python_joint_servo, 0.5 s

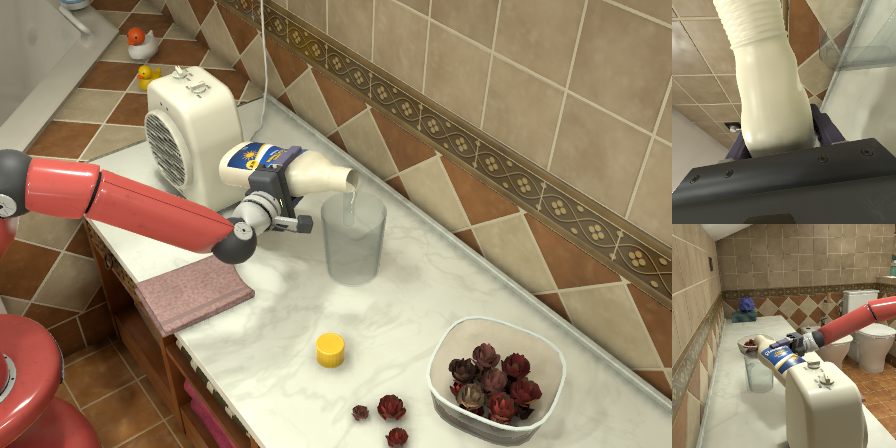R joints 40 29 9 93 103 61 -48, 701 -188 190, 89 45 -1, 8 -19 -98, 66. Torso joints 153. Camera 99 -1112 1004, 45 61 -65, 80 -60 0
arm.servo_j([0.693, 0.499, 0.155, 1.622, 1.805, 1.071, -0.833])
arm.gripper.move(0.066)
torso.move(0.153)

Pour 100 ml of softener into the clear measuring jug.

arm.servo_j([0.694, 0.498, 0.156, 1.622, 1.807, 1.072, -0.820])
arm.gripper.move(0.056)
